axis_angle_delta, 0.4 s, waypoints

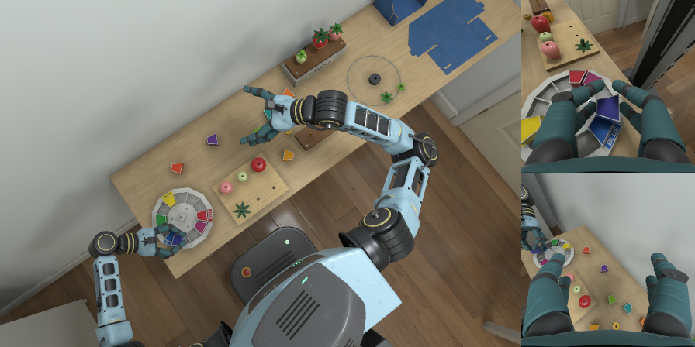R 487 -170 348, 58 57 -58, 77 -63 14, 112, tips 19 -66 131, 19 66 131, -19 66 131, -19 -66 131. L 370 192 81, -41 -71 -58, -87 50 1, 9, tips 19 13 131, 19 -13 131, -19 -24 131, -19 23 131. Base. Camera 222 2 1213, 15 -12 -98, -58 -81 1

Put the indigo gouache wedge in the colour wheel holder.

right position: 0.0 0.0 0.0
left position: -0.1 -0.2 -0.3; rotation: 0.64 -0.75 0.16 0.3; gripper: 0.9; index: 0.0 0.0 0.0; middle: 0.0 0.4 -0.1; ring: 0.0 -0.4 -0.1
base: 0.0 0.0 0.0
